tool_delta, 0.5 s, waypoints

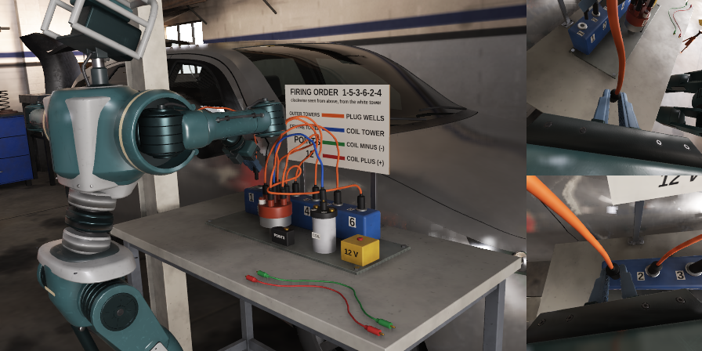R -44 338 1668, 42 72 55, 79 1 -62, 19. L -321 310 1686, 59 74 -33, -48 -1 -88, 15. Base. Camera 1330, -1 22 98, 100 5 0

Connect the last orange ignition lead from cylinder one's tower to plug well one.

R505501520500500499481 L529498503500502500485 B500500500
